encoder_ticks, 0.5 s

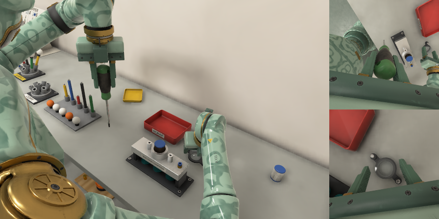R joints 60 29 -53 92 -149 90 -29, 578 -104 36, 30 37 -88, 77 -64 0, 66. L joints 113 24 -69 116 -118 137 106, 348 71 300, 0 0 -100, 86 -51 0, 33. Torso joints 300. Base. Camera 80 -455 614, 57 60 -57, 75 -66 5
2728,2381,1445,3100,355,3076,1712,66,3330,2319,1265,3366,708,3612,3249,33,300,0,0,2048

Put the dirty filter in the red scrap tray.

2816,2429,1446,3222,392,3193,1743,75,3330,2319,1265,3366,708,3612,3249,0,300,0,0,2048
